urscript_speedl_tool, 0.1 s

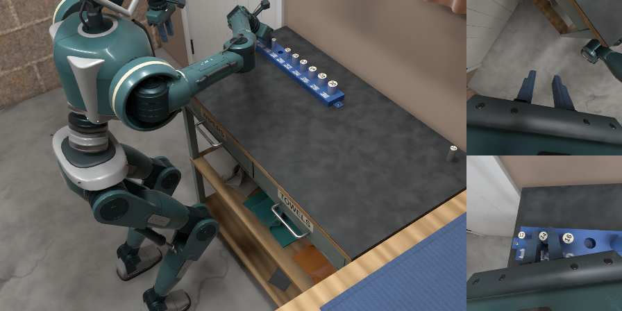R 63 1039 1624, 47 71 53, 74 1 -67, 13. L -295 1019 1635, 8 100 5, -45 8 -89, 30. Base. Camera 1884, -4 71 71, 100 6 0

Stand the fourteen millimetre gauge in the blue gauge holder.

speedl(in_tool([-0.005, 0.000, 0.005, 0.00, 0.00, 0.00]), a=5) # right
rq_move(255) # right
speedl(in_tool([0.000, 0.000, 0.000, 0.00, 0.00, 0.00]), a=5) # left
rq_move(185) # left
set_base([0.000, 0.000, 0.00])
